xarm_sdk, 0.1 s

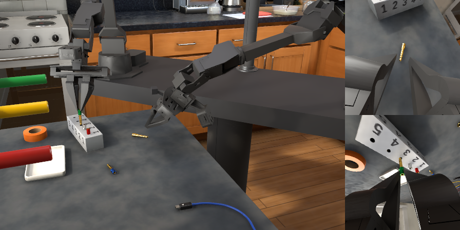R 525 -266 93, 44 18 -88, -39 92 -1, 7. L 449 -95 45, 14 -63 -77, -98 -21 0, 23. Camera 1178 315 433, -83 -39 -40, -43 90 0
right.set_servo_cartesian([525.2, -265.5, 92.7, -179.7, 28.2, -156.7])
right.set_gripper_position(96)
left.set_servo_cartesian([448.8, -94.7, 44.9, -179.8, -39.8, -78.0])
left.set_gripper_position(299)

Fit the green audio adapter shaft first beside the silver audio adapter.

right.set_servo_cartesian([525.1, -264.8, 86.7, -179.7, 28.4, -156.7])
right.set_gripper_position(0)
left.set_servo_cartesian([448.5, -94.6, 44.8, -179.8, -39.8, -78.0])
